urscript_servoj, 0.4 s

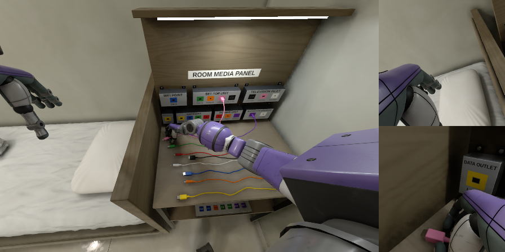R joints 52 27 -40 64 62 -33 16, 599 -131 797, 4 53 -85, 100 0 5, 14, tips 18 26 106, 17 67 108, 6 43 75, -10 40 66. L joints 98 45 -50 122 63 -107 61, 468 152 1187, 0 0 -100, -100 0 0, 96, tips 15 12 123, 21 -106 124, 4 -106 125, -13 -107 122. Torso joints 484. Base. Head -27 46. Camera 130 -36 1377, 62 -31 -72, -45 -89 0
servoj([0.8997, 0.4751, -0.7062, 1.1158, 1.0874, -0.5673, 0.2757]) # right
rq_move(217) # right
set_thumb([0.018, 0.026, 0.106]) # right
set_index([0.017, 0.067, 0.108]) # right
set_middle([0.006, 0.043, 0.075]) # right
set_ring([-0.010, 0.040, 0.066]) # right
servoj([1.7072, 0.7862, -0.8695, 2.1222, 1.0982, -1.8723, 1.0571]) # left
rq_move(0) # left
set_thumb([0.015, 0.012, 0.123]) # left
set_index([0.021, -0.106, 0.124]) # left
set_middle([0.004, -0.106, 0.125]) # left
set_ring([-0.013, -0.107, 0.122]) # left
set_torso([0.484])
set_base([0.000, 0.000, 0.0000])
set_head([-0.4670, 0.7987])

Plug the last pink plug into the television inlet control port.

servoj([0.8990, 0.4719, -0.7070, 1.1098, 1.0881, -0.5618, 0.2705]) # right
rq_move(241) # right
set_thumb([0.018, 0.031, 0.107]) # right
set_index([0.018, 0.059, 0.108]) # right
set_ring([-0.010, 0.041, 0.066]) # right
servoj([1.7081, 0.7855, -0.8696, 2.1202, 1.0980, -1.8722, 1.0560]) # left
set_base([0.000, 0.000, -0.0003])
